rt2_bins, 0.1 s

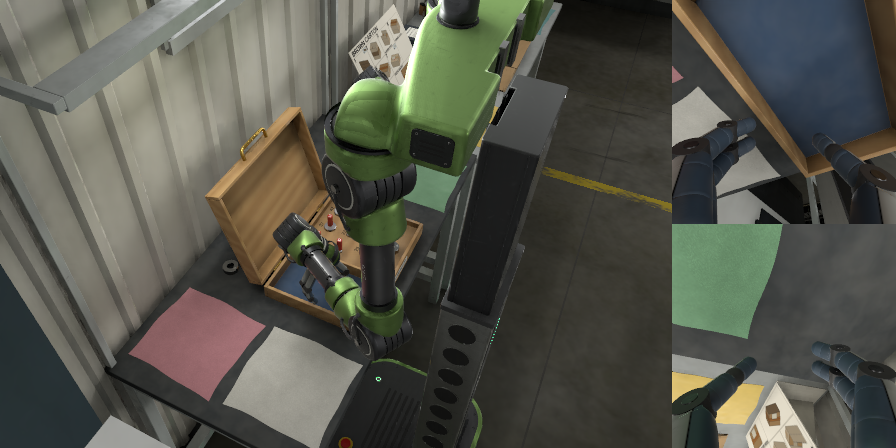R 407 -651 95, 18 -19 -96, 88 47 8, 59, tips 0 -39 145, 12 38 147, -12 38 147. L 256 53 89, -13 13 -98, -58 -81 -3, 61, tips 0 40 145, 12 -39 147, -12 -38 147. Base. Camera -202 896 1357, 31 -61 -73, -89 -45 0

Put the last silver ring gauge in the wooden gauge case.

0 125 125 127 130 124 116 134 128 128 128 128 128 128 128 128 128 137 138 127 128 128 138 132 128 128 128 128 128 128 128 128 128 128 128 128
